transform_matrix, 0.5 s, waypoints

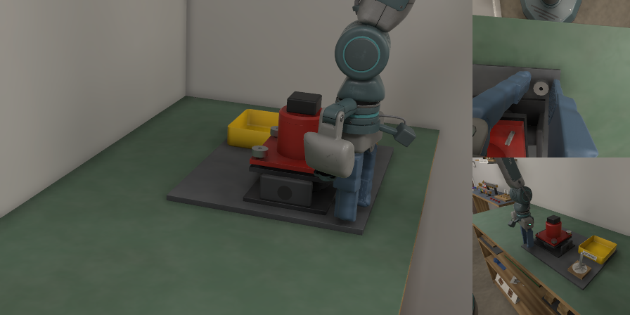R 455 175 30, 0 0 -100, -7 100 0, 37. Camera 40 1086 488, 53 -77 -36, -82 -58 4
matrix: -0.998 -0.067 -0.004 0.455 -0.067 0.998 0.001 0.175 0.004 0.001 -1.000 0.030; gripper: 0.037

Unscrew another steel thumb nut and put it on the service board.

matrix: -0.999 -0.050 -0.001 0.456 -0.050 0.999 0.002 0.174 0.001 0.002 -1.000 0.147
